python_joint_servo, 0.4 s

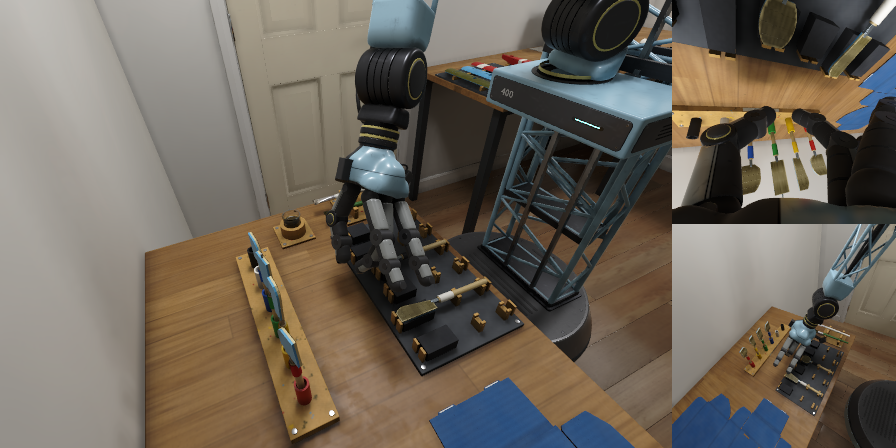R joints 13 37 27 123 -23 -3 -76, 694 181 101, 39 33 -86, -29 93 23, 21, tips 0 -23 176, 30 121 161, 0 21 178, -30 118 163. Torso joints 491. Camera 861 540 495, -28 -72 -64, -92 40 -4
arm.servo_j([0.235, 0.639, 0.479, 2.151, -0.399, -0.050, -1.319])
arm.gripper.move(0.021)
arm.move_thumb(0.000, -0.023, 0.176)
arm.move_index(0.030, 0.121, 0.161)
arm.move_middle(0.000, 0.021, 0.178)
arm.move_ring(-0.030, 0.118, 0.163)
torso.move(0.491)

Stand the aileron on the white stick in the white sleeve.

arm.servo_j([0.252, 0.692, 0.614, 2.044, -0.311, 0.338, -1.247])
arm.move_thumb(0.000, -0.024, 0.176)
arm.move_index(0.030, 0.124, 0.157)
arm.move_ring(-0.030, 0.121, 0.160)
